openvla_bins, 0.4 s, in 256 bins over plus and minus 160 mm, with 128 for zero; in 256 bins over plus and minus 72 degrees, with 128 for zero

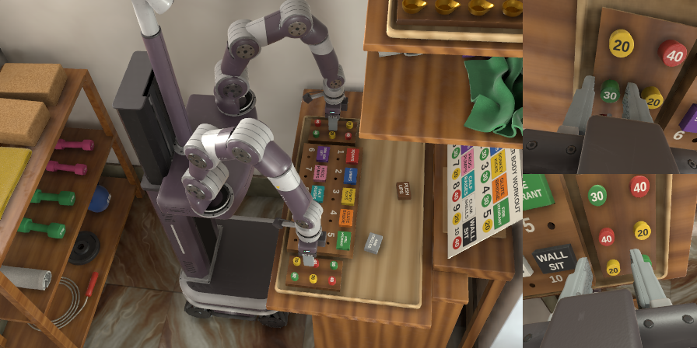R 141 230 1753, 9 57 81, -17 82 -55, 47. L 250 -179 2098, 9 58 81, -17 81 -56, 36. Base. Camera 2443, -10 -58 -81

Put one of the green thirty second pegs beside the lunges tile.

128 128 128 128 128 128 127 128 128 128 128 128 128 0 128 128 128
